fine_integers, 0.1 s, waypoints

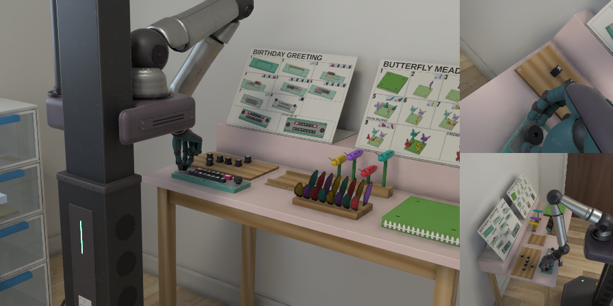R 387 164 37, 1 0 -100, 97 25 1, 29, tips 15 25 124, 24 69 125, 6 69 125, -10 40 66, -21 39 60. Base. Camera -999 -1054 589, 77 58 -27, 60 -80 2
38714,16394,3663,19202,24822,99,2931,1463,2464,12403,2383,6867,12482,644,6923,12496,-996,4016,6604,-2134,3911,5964,0,0,0

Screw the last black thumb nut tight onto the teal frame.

38602,16176,3650,10718,29531,96,2930,1529,2546,12399,2379,6829,12483,642,6882,12491,-999,4020,6620,-2076,3944,5878,-10,-12,-1
